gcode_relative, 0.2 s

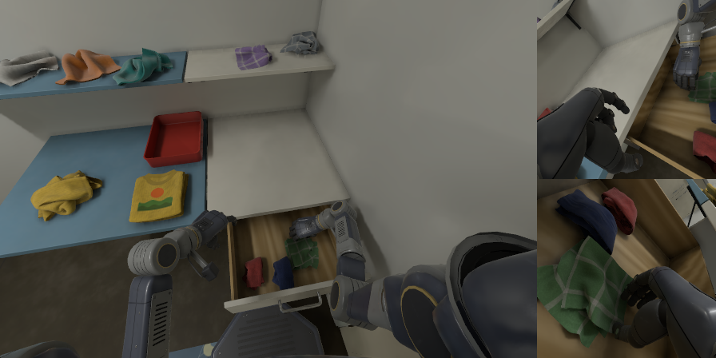R 412 -215 594, 14 2 -99, 1 100 2, 35, tips 15 22 124, 21 72 125, 4 70 126, -13 72 122, -28 73 109. L 370 69 843, 14 -11 -98, -76 63 -18, 42, tips 12 -8 125, 21 -88 125, 6 -44 68, -10 -41 61, -21 -40 55. Base. Head -10 52. Camera 105 -22 1426, 61 -10 -79, -17 -98 -1

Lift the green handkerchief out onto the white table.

T1 G91 G1 X-0.5 Y-0.3 Z-1.0 A0.0 B0.0 C0.0 S26.7
T1 M100 (thumb) -0.1 1.2 0.0
T1 M100 (index) 0.0 -1.0 0.0
T1 M100 (middle) 0.0 -3.2 0.0
T1 M100 (ring) 0.0 -2.4 0.0
T1 M100 (little) 0.5 -1.9 0.0
